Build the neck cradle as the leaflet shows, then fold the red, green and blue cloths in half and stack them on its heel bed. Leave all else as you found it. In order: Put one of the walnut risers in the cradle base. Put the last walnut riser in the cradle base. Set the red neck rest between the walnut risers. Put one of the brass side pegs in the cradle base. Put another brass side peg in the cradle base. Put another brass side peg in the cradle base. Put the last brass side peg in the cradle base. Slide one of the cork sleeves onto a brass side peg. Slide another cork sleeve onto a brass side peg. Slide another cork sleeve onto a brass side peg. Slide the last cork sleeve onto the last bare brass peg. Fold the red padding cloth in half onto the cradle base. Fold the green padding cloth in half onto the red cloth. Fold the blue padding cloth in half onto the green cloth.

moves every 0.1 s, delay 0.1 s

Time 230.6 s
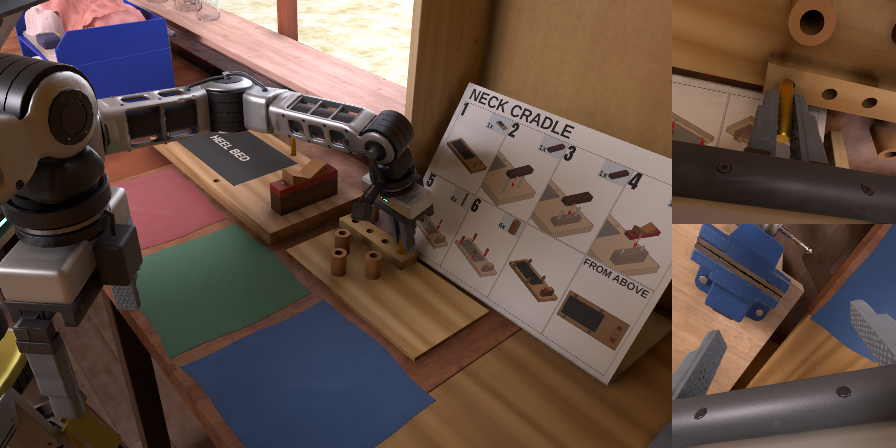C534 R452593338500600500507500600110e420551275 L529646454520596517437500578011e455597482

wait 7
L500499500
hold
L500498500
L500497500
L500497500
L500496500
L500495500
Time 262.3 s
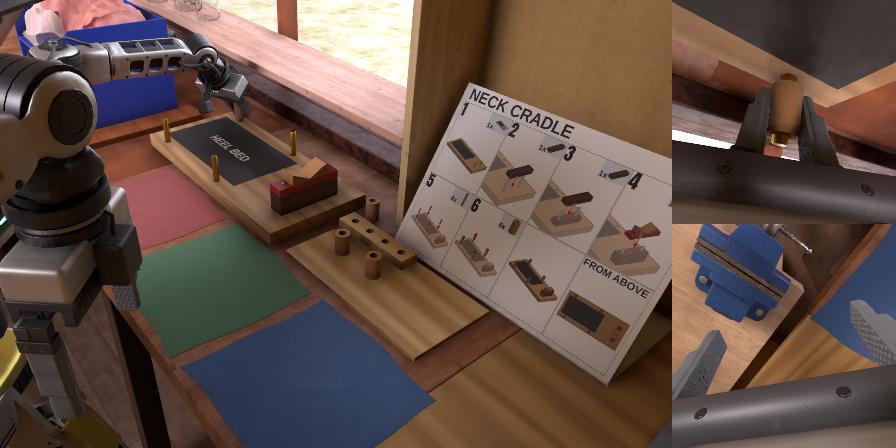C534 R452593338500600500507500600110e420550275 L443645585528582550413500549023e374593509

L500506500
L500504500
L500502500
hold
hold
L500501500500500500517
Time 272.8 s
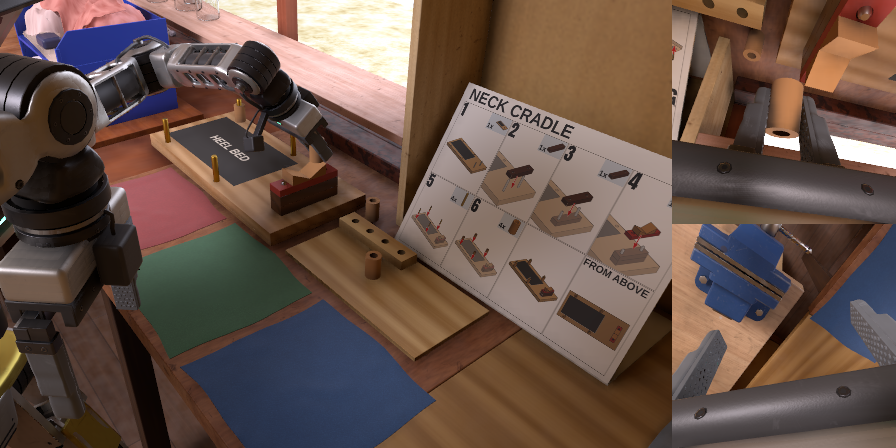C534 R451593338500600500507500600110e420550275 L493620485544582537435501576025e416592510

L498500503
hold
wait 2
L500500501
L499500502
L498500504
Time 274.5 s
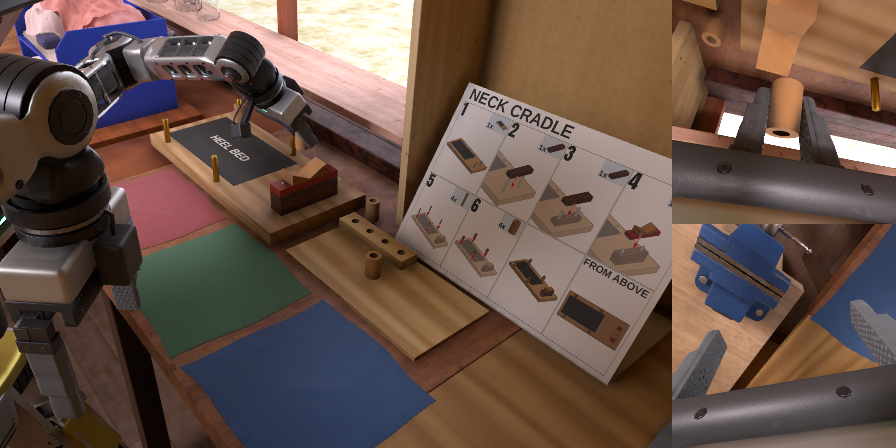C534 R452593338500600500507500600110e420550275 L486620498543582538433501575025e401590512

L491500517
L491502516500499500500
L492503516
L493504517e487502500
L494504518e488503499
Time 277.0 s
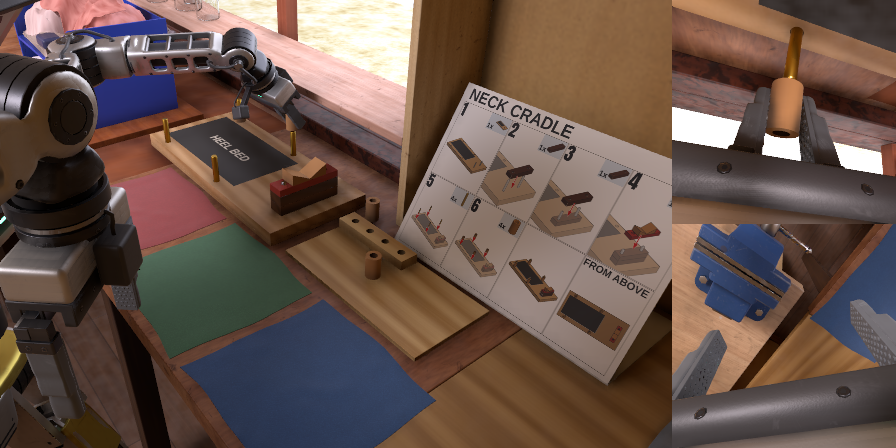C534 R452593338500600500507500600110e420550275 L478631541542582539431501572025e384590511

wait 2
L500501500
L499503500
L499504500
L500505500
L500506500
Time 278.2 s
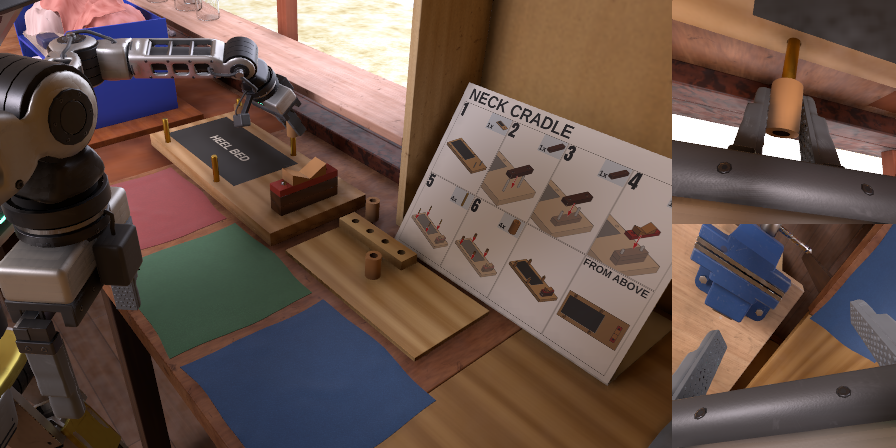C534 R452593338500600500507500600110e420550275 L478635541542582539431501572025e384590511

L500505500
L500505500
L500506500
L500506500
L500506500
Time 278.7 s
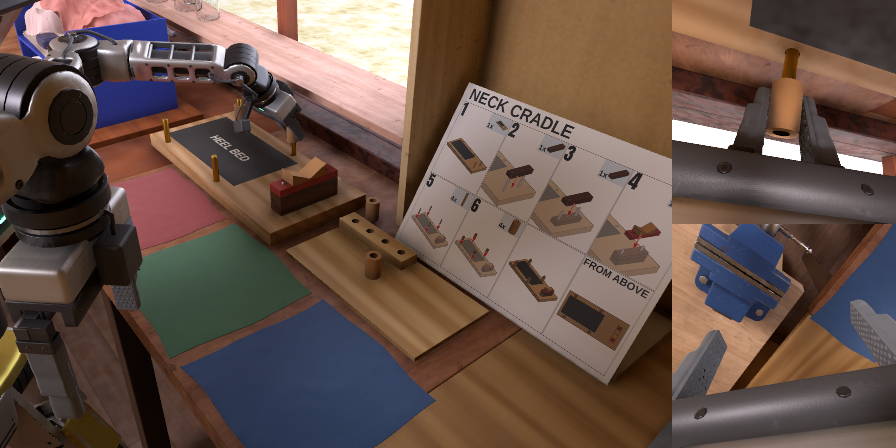C534 R452593338500600500507500600110e420550275 L478638541542582539431501572025e384590511

L500506500
L500506500
L500506500
L500506500
L500506500
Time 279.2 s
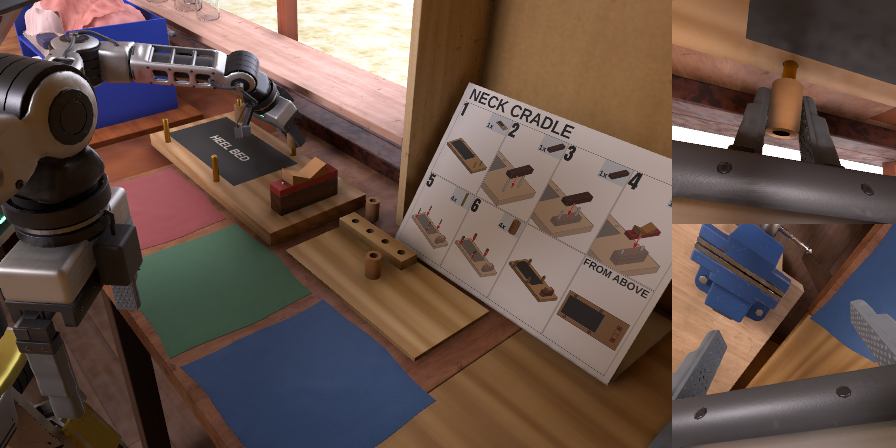C534 R452593338500600500507500600110e420550275 L478642541542582539431501572025e384590511

L500505500
L500505500
L500506500
L500506500
L500505500
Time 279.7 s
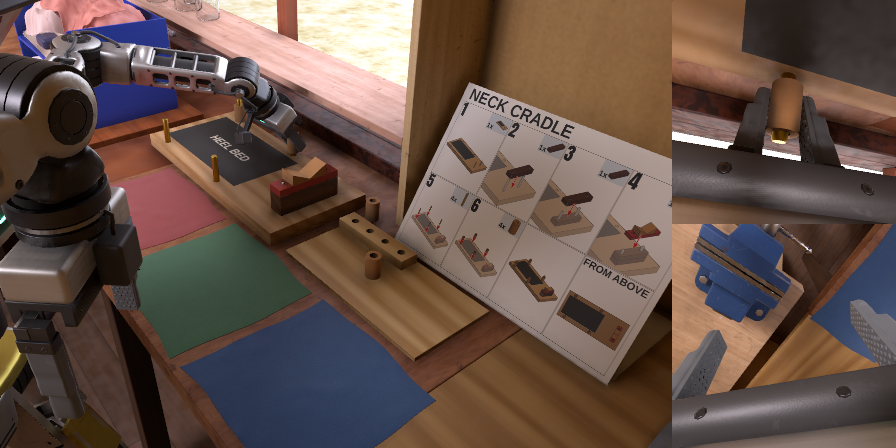C534 R452593338500600500507500600110e420550275 L478645541542582539431501572025e384590512

L500504500
hold
L500501500
hold
hold
L500500500500500500515
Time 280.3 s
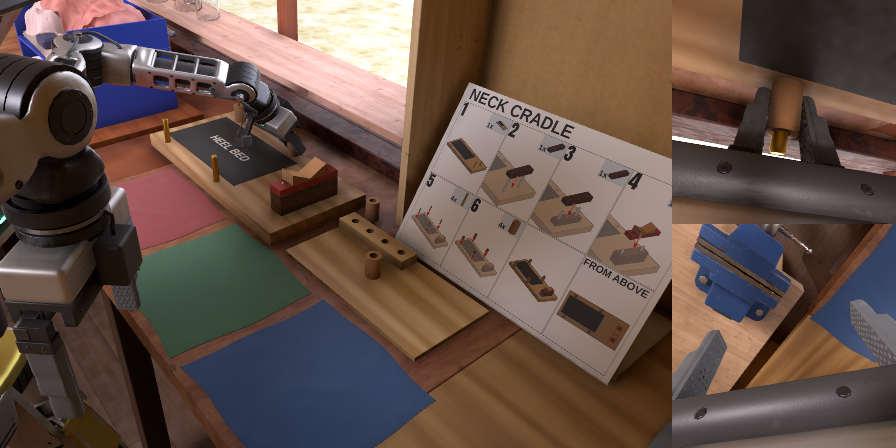C534 R452593338500600500507500600110e420550275 L478646541542582539431501572025e385590512

hold
hold
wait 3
L498494498
L495488495
L491480492
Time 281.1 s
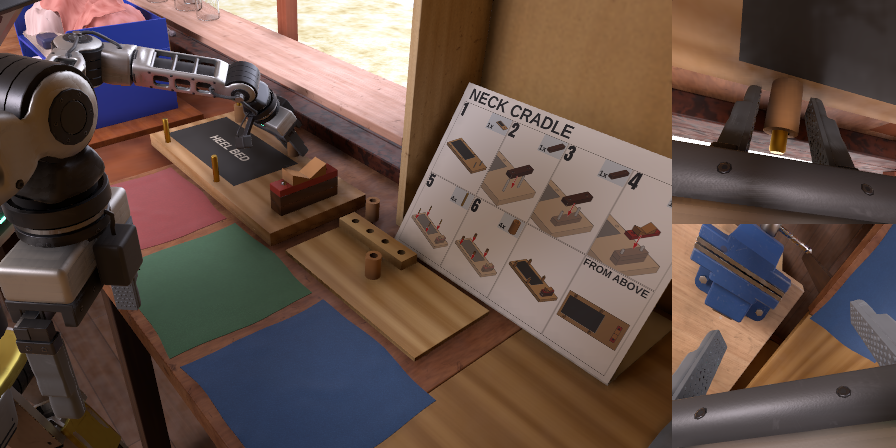C534 R452593338500600500507500600110e420550275 L478645541542582539431501572040e383589511

L490475489
L494474482499500501500e494503499
L498475474498501503500
L505480468498502503500
L509485465497501504500
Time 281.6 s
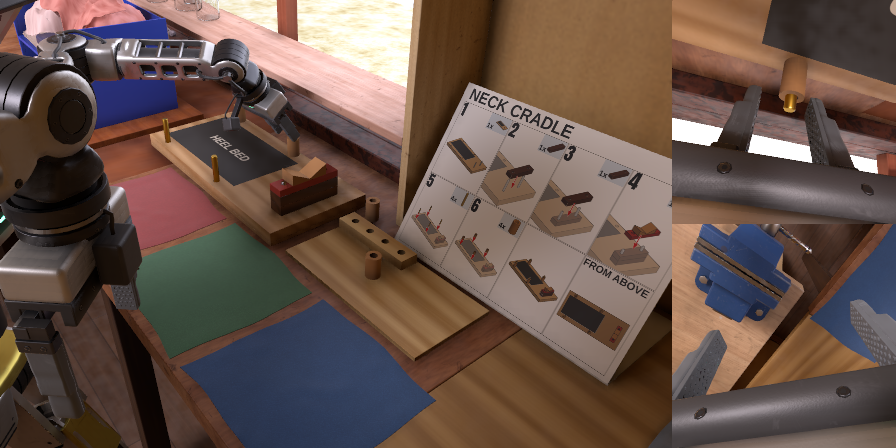C534 R451593338500600500507500600110e420550275 L474633533541583538431501573040e380590511

L511487463497501504500
L511487463497501504500
L512488463497501504500
L513490464497501504500
L515494464497501503500
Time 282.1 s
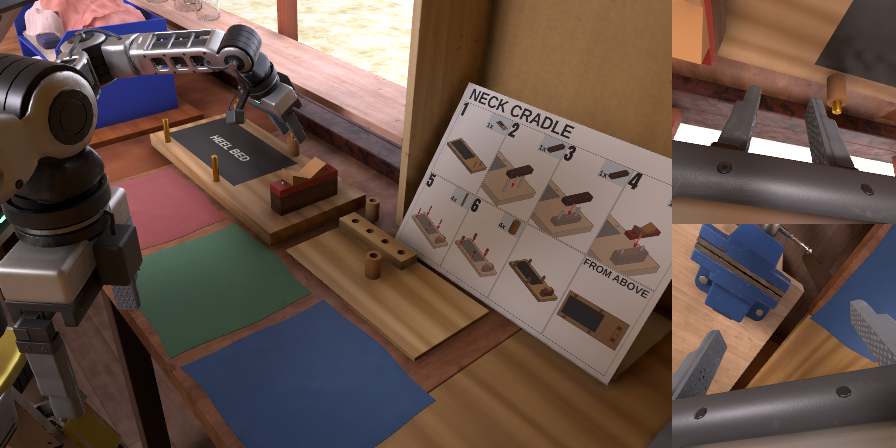C534 R451593338500600500507500600110e420550275 L480625511535588533433499574040e394590512

L518497464496501503500
L519498465497501503500
L519499465497501503500
L519500464497501503500
L519501465497501504500
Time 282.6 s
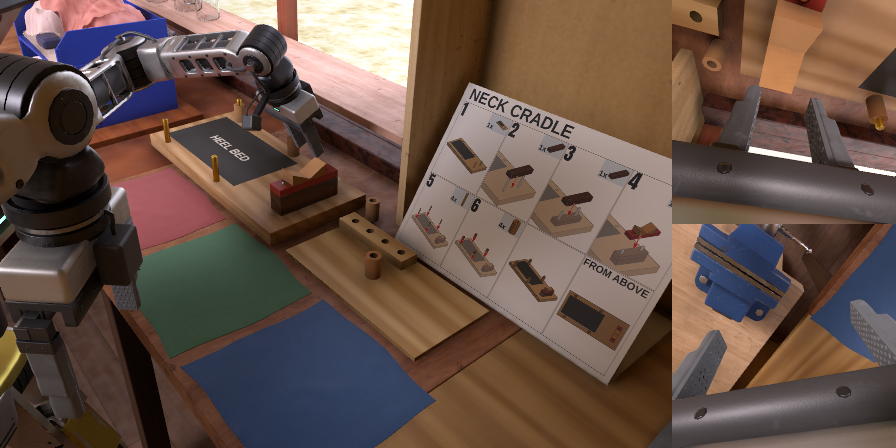C534 R452593338500600500507500600110e420550275 L490623492530591527434500575040e414591510

L519505466497501503500
L519509466498501502500
L519511466498501502500
L519512467498501502500e531501485
L519513467498501502500e530499484
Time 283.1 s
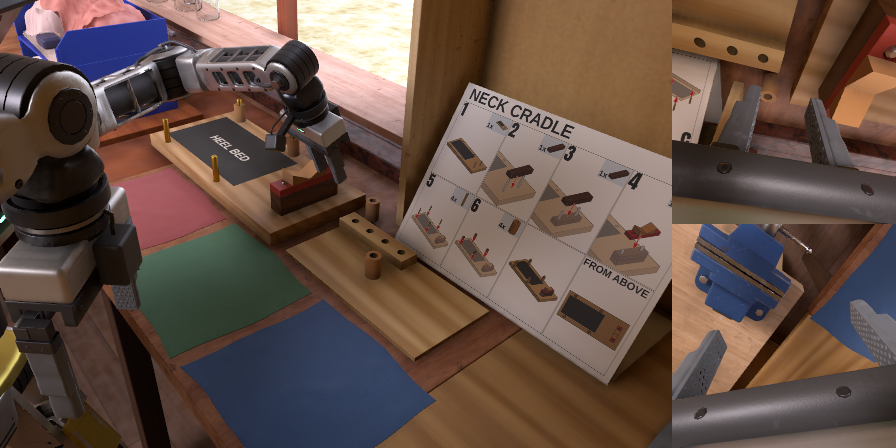C534 R451593338500600500507500600110e420550275 L499627475526594523436500576040e428593505

L519512467498501502500e529501482
L519512467498501502500e528506480
L519512467498501502500e527507479
L519513467498501502500e527503477
L519514468498501502500e524503477
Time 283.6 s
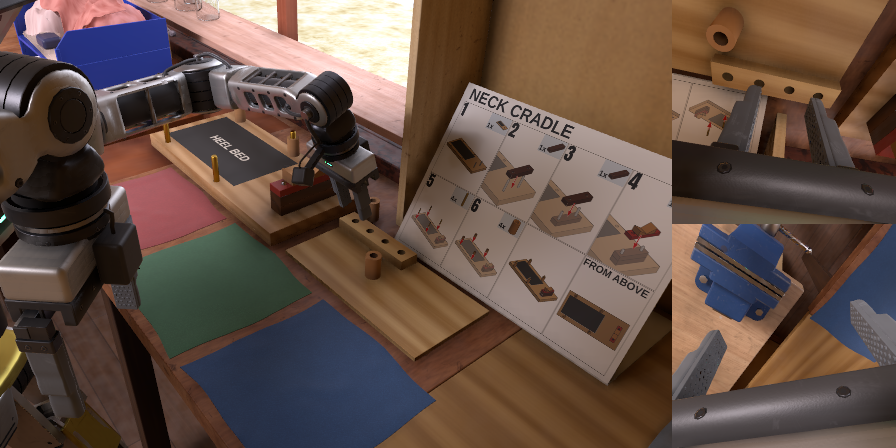C534 R451593338500600500507500600110e420551275 L510634455522596519437499578040e447595492

L516518472e519506480
L511525479499500501500e513512484
L506530489499500501500e506515491
L502530497e499513499
L500526500e498510501
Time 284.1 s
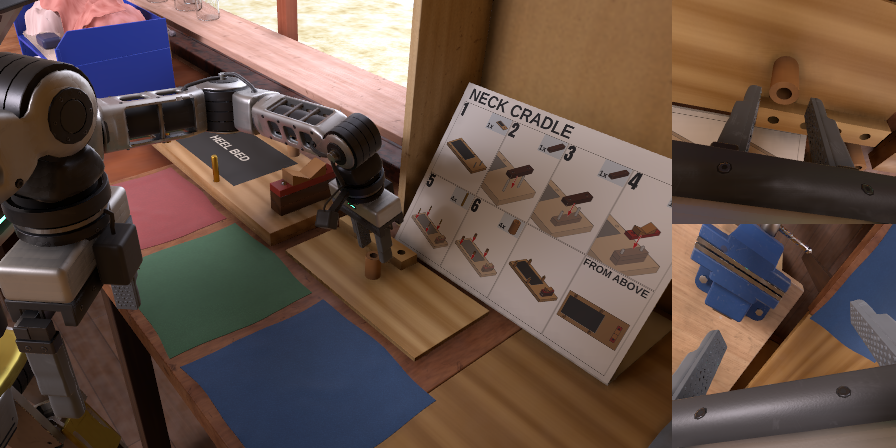C534 R452592338500600500507500600110e420550275 L516645444519597517437499578040e453599484

L500518500e498507501
L500509500e499502501
hold
hold
L500500500
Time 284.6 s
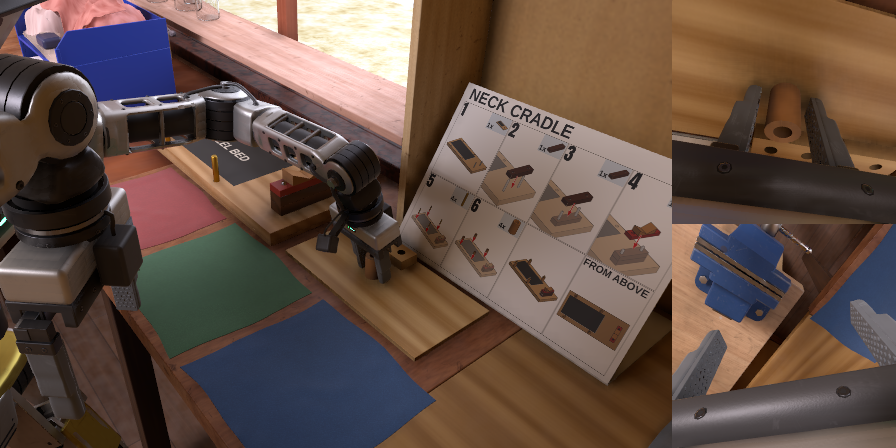C534 R452593338500600500507500600110e420550275 L516653444519597516437499578040e453602485

L500500500500500500460
hold
hold
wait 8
L500499500
L500498500
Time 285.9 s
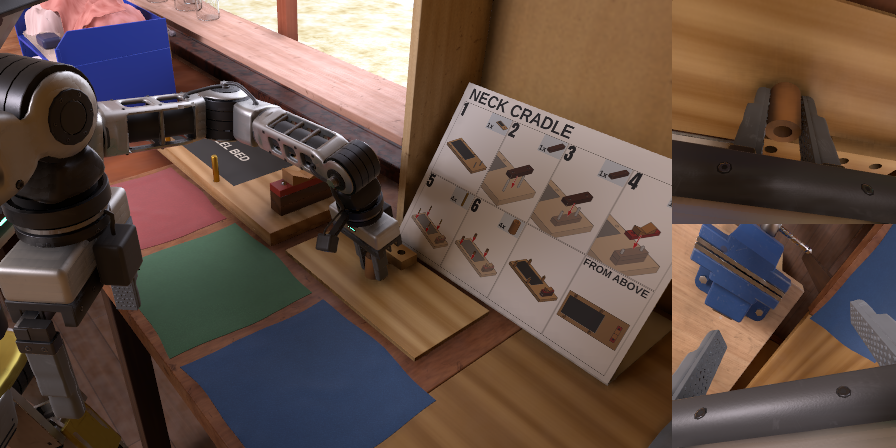C534 R452593338500600500507500600110e420550275 L516653444519597516437499578025e453602485

L500498500
L500497500
L500497500
L500496500
L500495500
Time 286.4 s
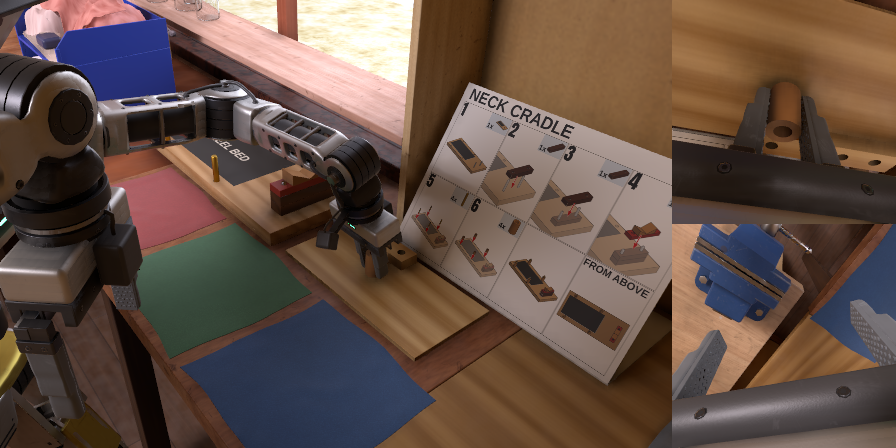C534 R452593338500600500507500600110e420550275 L516652444520597516437499578025e453601485

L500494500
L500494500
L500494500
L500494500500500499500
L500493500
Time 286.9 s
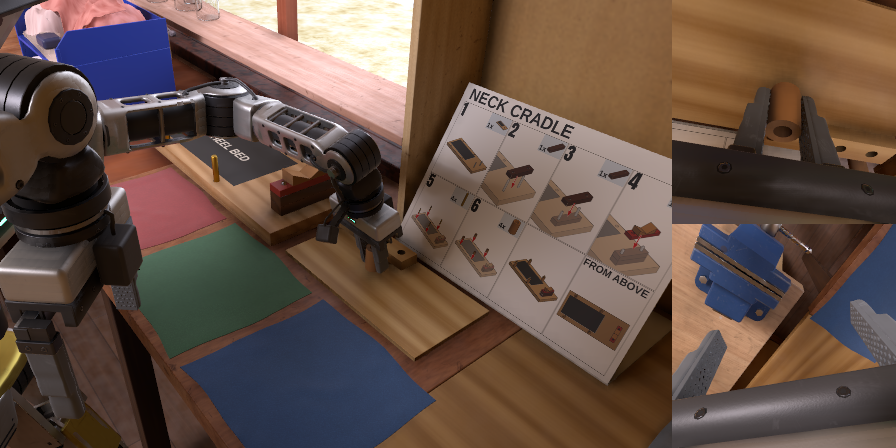C534 R452593338500600500507500600110e420550275 L516648444520597516437500578025e453600485

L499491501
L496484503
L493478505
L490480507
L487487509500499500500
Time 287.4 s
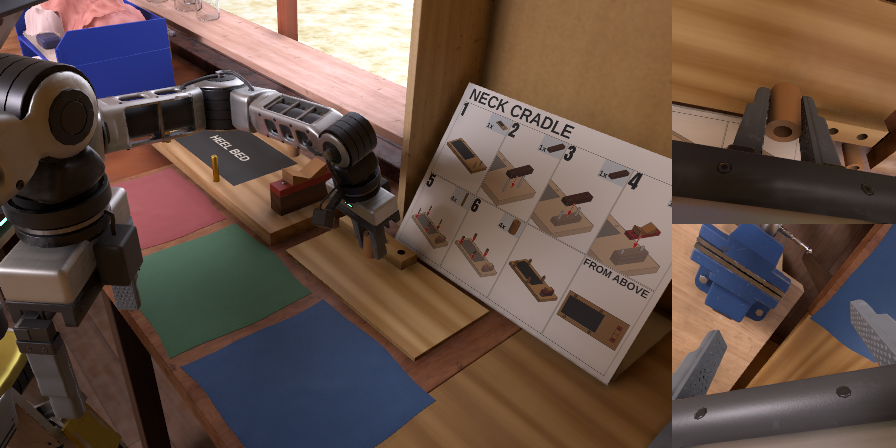C534 R452593338500600500507500600110e420550275 L514640446521596516437500578026e451596487

L486491510
L486492511500498500500
L485492511
L485492511
L486492510500499501500
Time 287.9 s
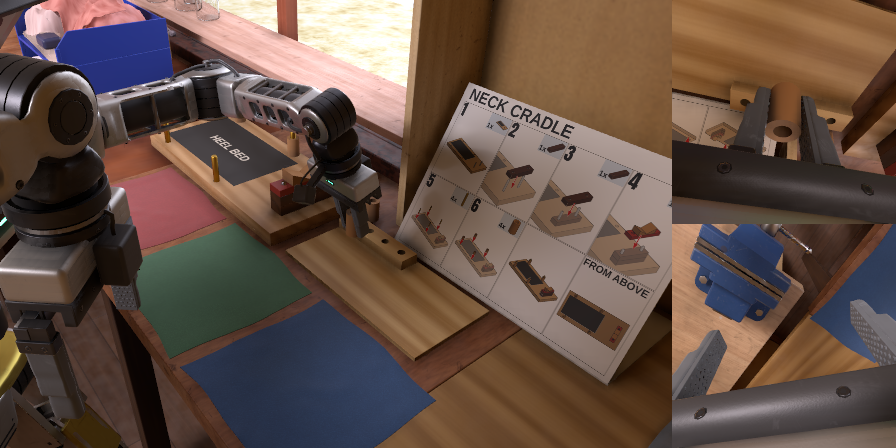C534 R452593338500600500507500600110e420550275 L507636451521596517436500577025e446595492

L486493510
L485493510500499500500
L485492511500498500500
L486492511
L486493510
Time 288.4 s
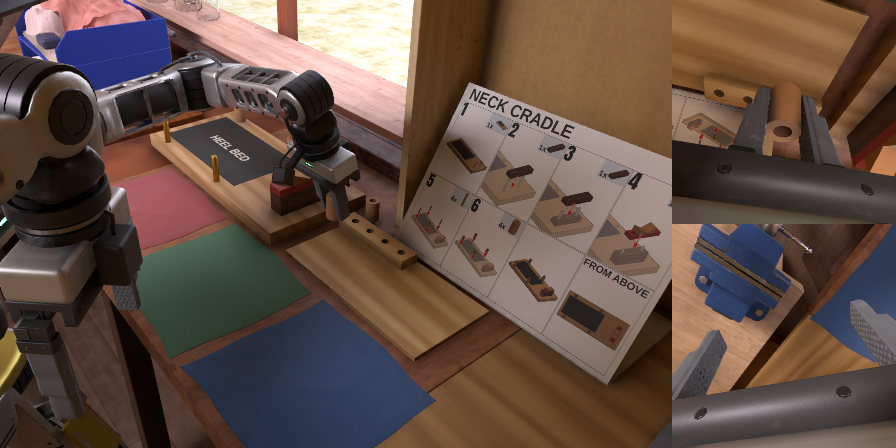C534 R452593338500600500507500600110e420550275 L499632457520596517434500575025e439594498

L485493510500499500500
L485492511
L486492511500499500500
L486492510500499500500
L485493510500498501500
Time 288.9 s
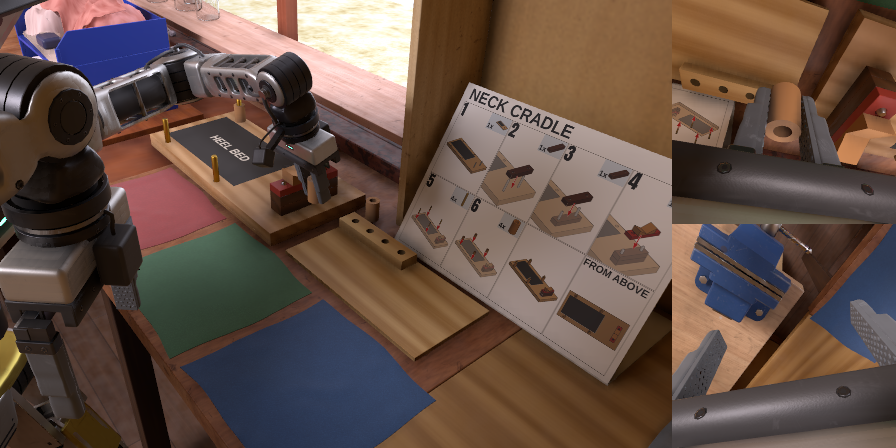C534 R452593338500600500507500600110e420550275 L491627463520596517433501574025e430592504

L485493511
L486494512500499500500
L486495512500499500500
L486497513500498500500
L486498514
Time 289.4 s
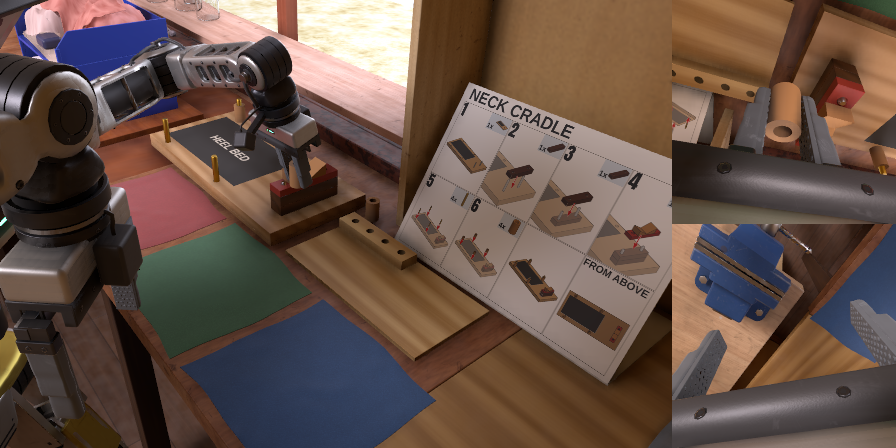C534 R452593338500600500507500600110e420550275 L483624469519597518431500572025e421591508

L486499514500499500500
L487499514500498500500
L487500514
L487500514500498501500
L486500514
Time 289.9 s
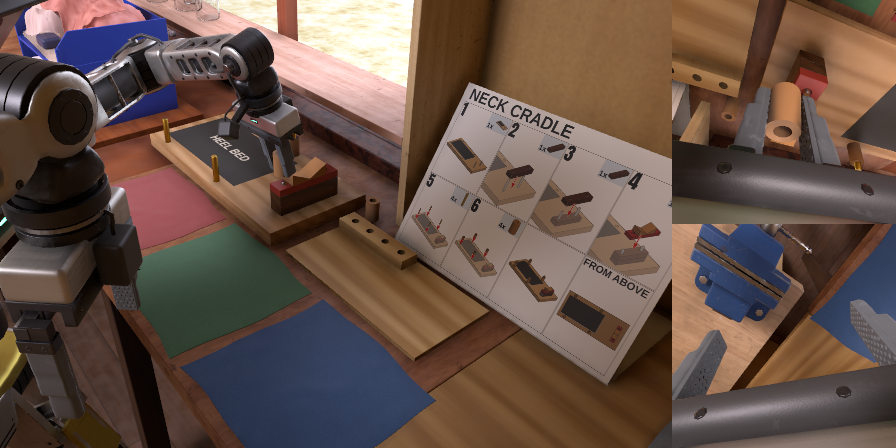C534 R452593338500600500507500600110e420550275 L476623476519596518429501570025e413591510

L487500514500498500500
L488500512
L490500510500499500500
L493500508
L496500505
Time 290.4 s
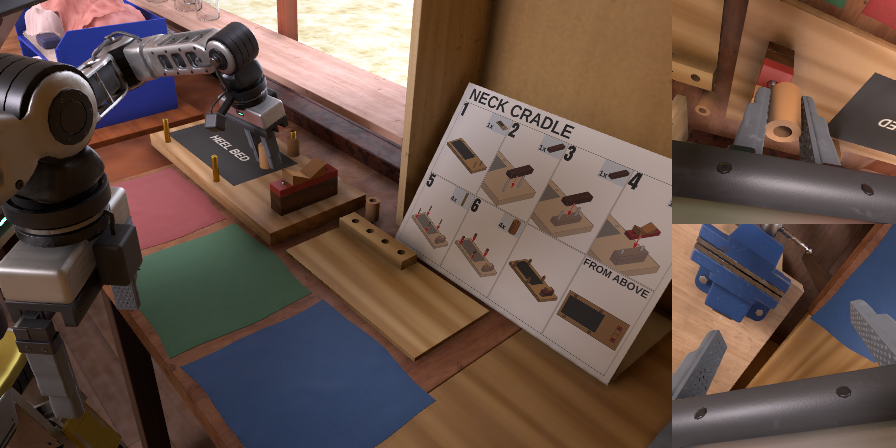C534 R452593338500600500507500600110e420550275 L469623483518597519427500568025e402591512

L498500502
L499500501500499500500
hold
hold
L499500501
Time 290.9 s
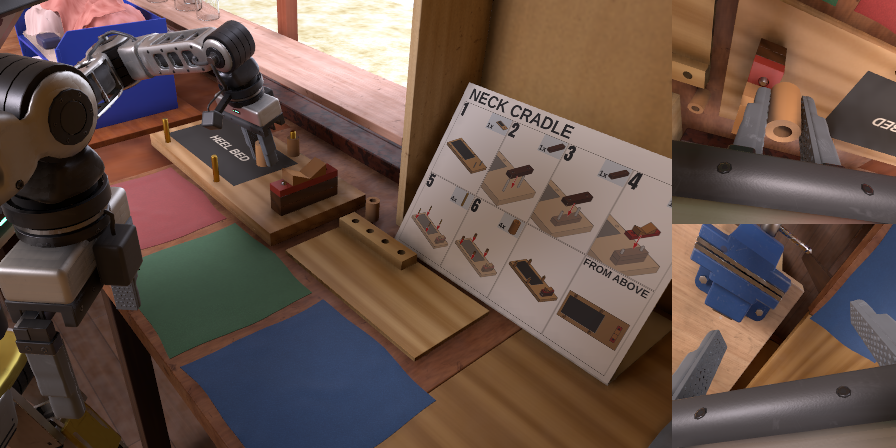C534 R452593338500600500507500600110e420550275 L469623484518597519426500568025e401590512

L498500502
L497500503
L496500504
L495500506500499500500
L493500508
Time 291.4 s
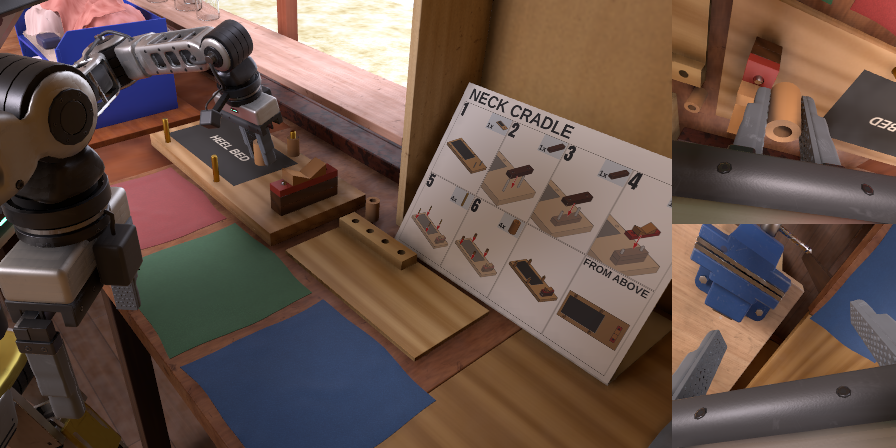C534 R452593338500600500507500600110e420550275 L467623486518597519426500568025e398590512

L490501510500499500500
L488501513500498500500
L487501514
L487501514500498500500
L487501514500498500500
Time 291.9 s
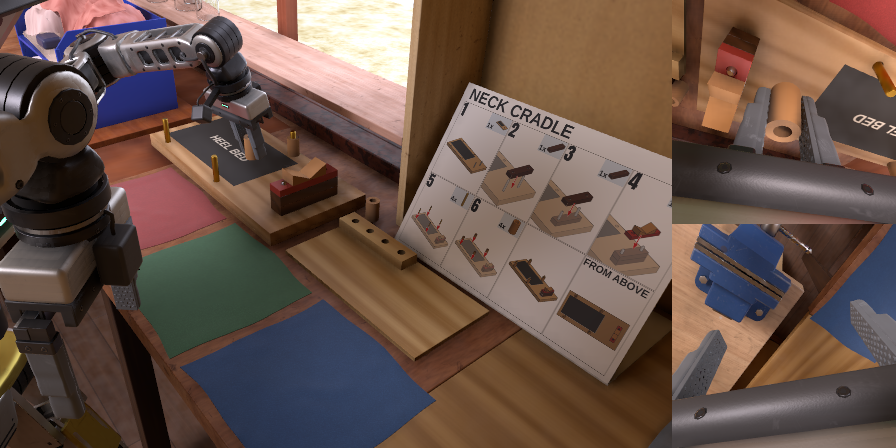C534 R452593338500600500507500600110e420550275 L462624492518597519425501566025e390590512

L487501515500497501500
L487502515
L487502515500498500500
L487501515500497500500e481503497
L487501514501497500500e483505497
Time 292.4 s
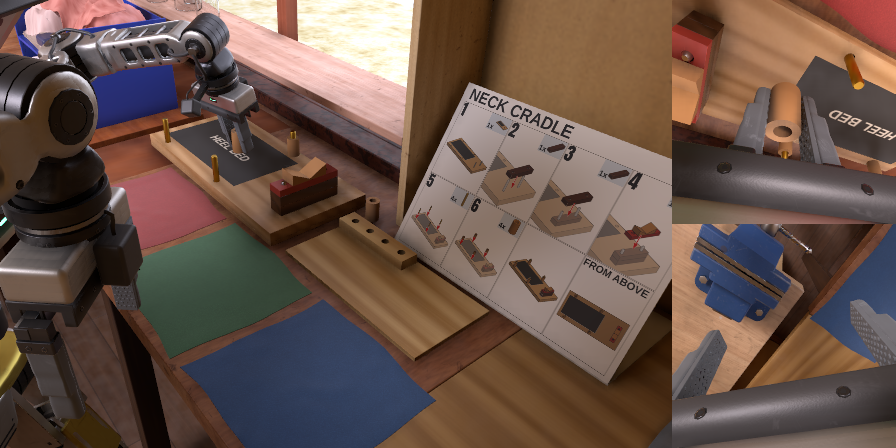C534 R452593338500600500507500600110e420550275 L455625500516597520422500563025e380589511

L487502514501497500500e483503496
L487502514500498500500e483501495
L487501515500498500500e483499494
L487501515500498500500e484499494
L487501515500497500500e485502495
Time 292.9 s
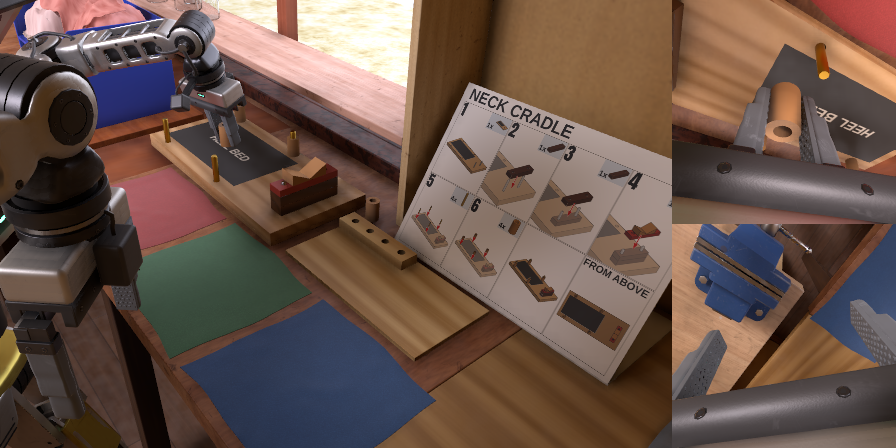C534 R452593338500600500507500600110e420550275 L448625507516597521419500559025e371590508

L487501515500497500500
L487502514500498500500
L487502514500498500500
L487501515500497500500
L487501515500497500500
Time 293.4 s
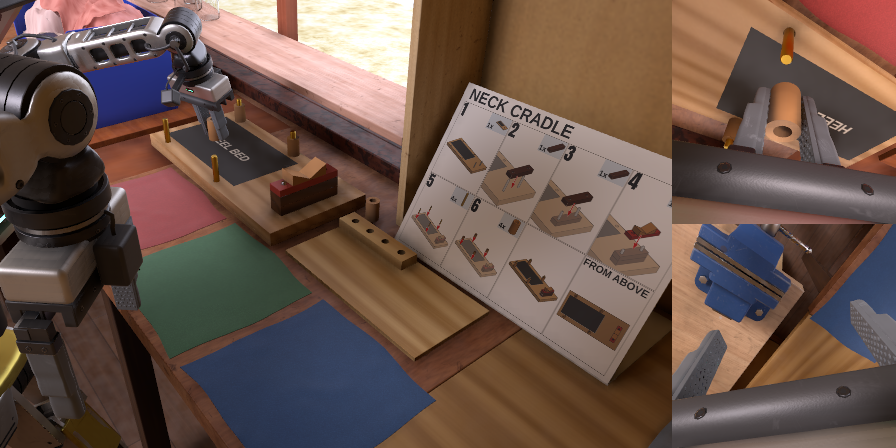C534 R452593338500600500507500600110e420550274 L441626516515597521416501555025e362591504

L487502515500498500500
L487502515500498500500
L487502514500498500500
L487501514501497500500
L487501514501497501500
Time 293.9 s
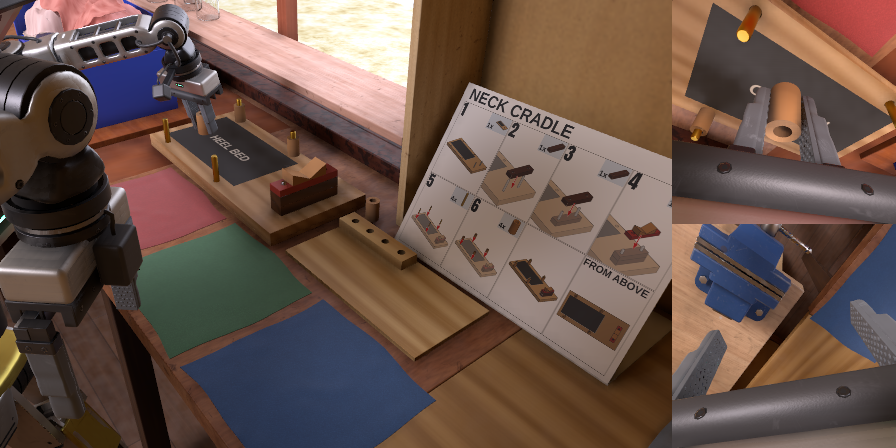C534 R452593338500600500507500600110e420550274 L434627523514597522414501552025e357591502

L487502514500498501500e494503496
L487502515500498500500
L487501515500497500500
L487501515500497500500
L487502514500498500500
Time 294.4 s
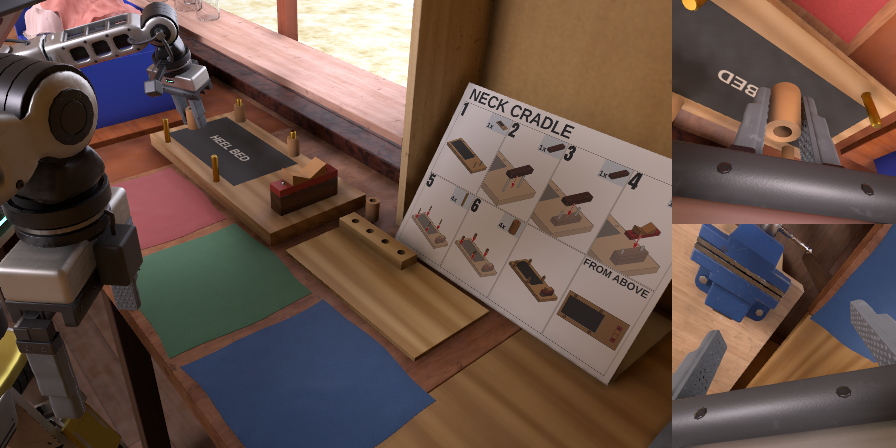C534 R451593338500600500507500600110e420550275 L427628532512597523412500547025e353592499

L487502515500498500500
L487501515500498500500
L487502514500497500500
L487502514e495503497
L487502514501498500500e495503497
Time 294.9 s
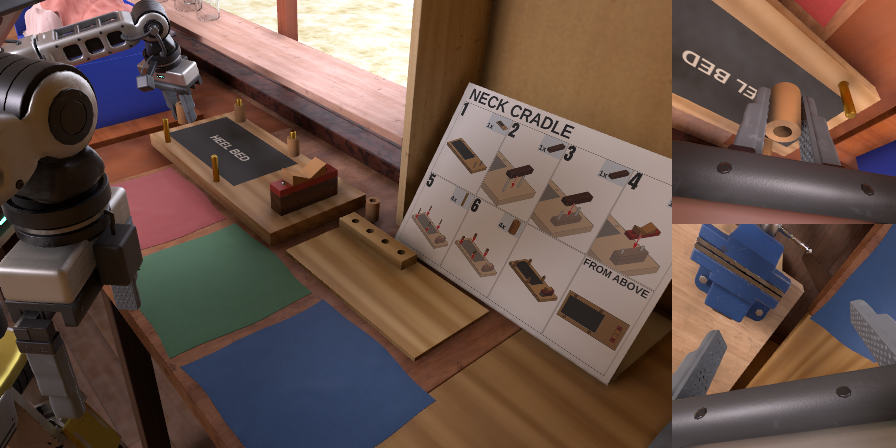C534 R452593338500600500507500600110e420550275 L420629539511597523410500543025e350591497

L487503514e497503497
L487503514500498500500
L487503514
L486503514500499500500
L487503514500499500500
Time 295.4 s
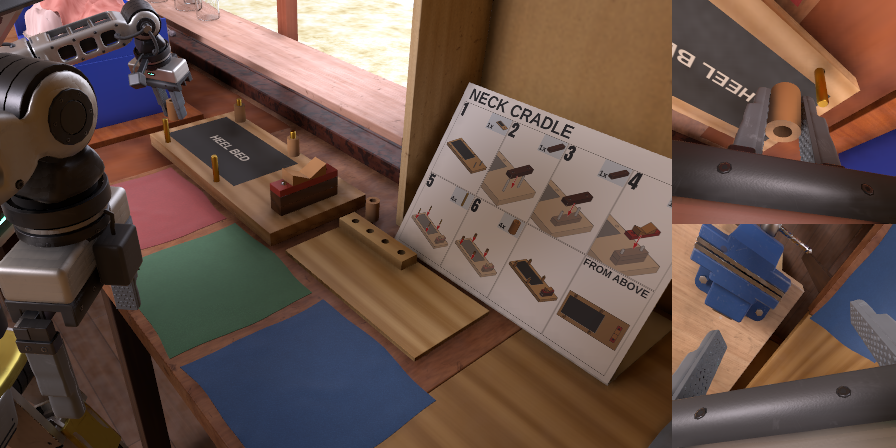C534 R452593338500600500507500600110e420550275 L413630547511597523409500541025e348593496

L488503513500498500500
L489503511
L491502509
L494501506500499500500
L497501503
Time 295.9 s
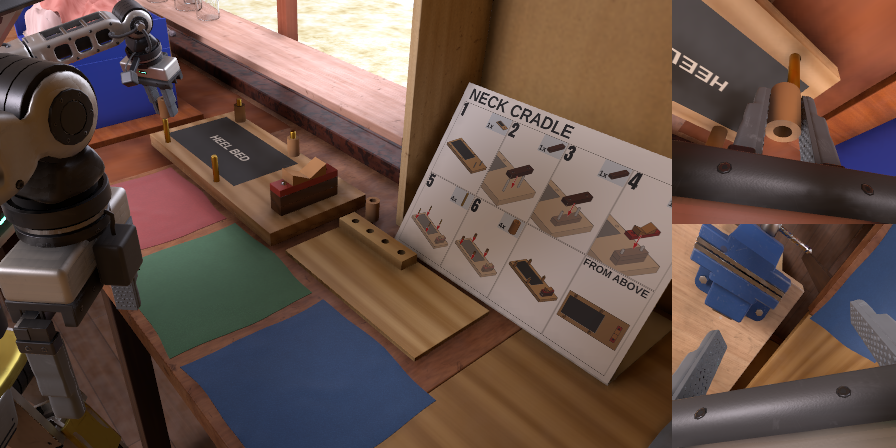C534 R452593338500600500507500600110e420550275 L407632554510597524408501539025e347593495

hold
hold
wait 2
L500502500
L500504500
L500505500
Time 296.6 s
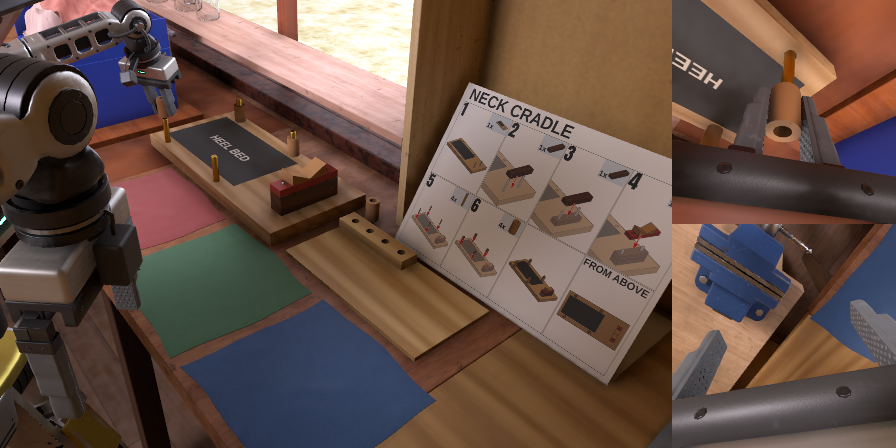C534 R452593338500600500507500600110e420550275 L406632554510597524408501538025e347593495

L500505500
L500506500e499505499
L500506500e499506499
L500506500
L500505500
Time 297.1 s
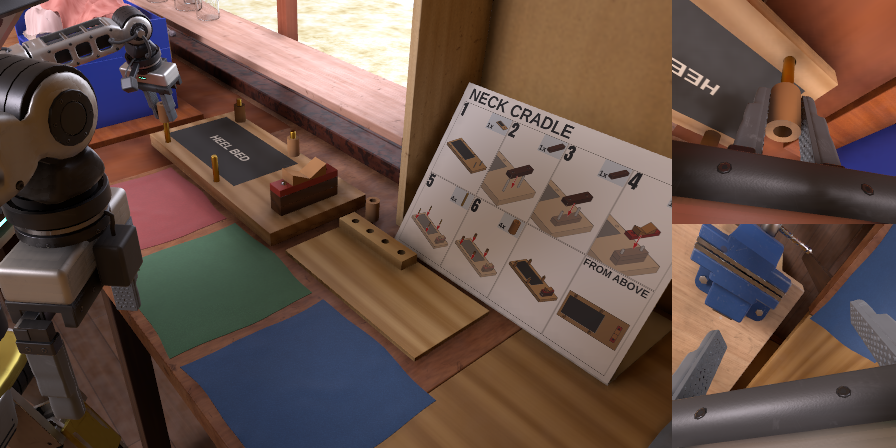C534 R452593338500600500507500600110e420551275 L406635554510597524408501538025e347594495

L500506500
L500506500
L500506500
L500505500
L500506500
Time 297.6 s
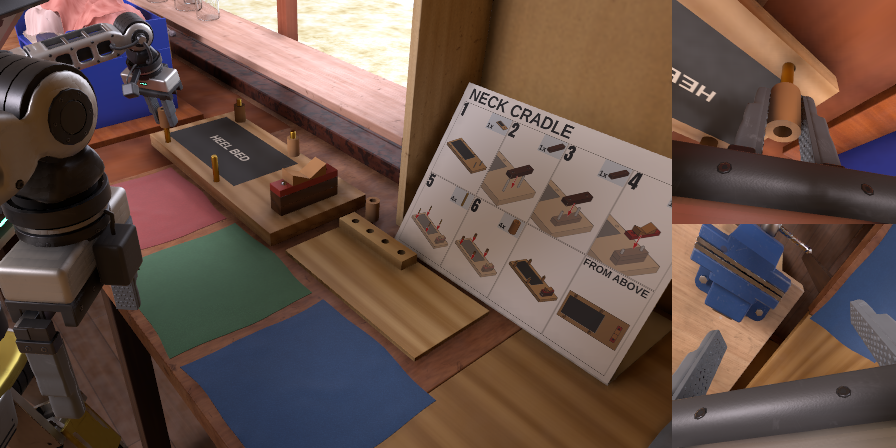C534 R452593338500600500507500600110e420551275 L406639554510597524407501538025e347595494

L500506500
L500506500
L500506500
L500506500
L500506500
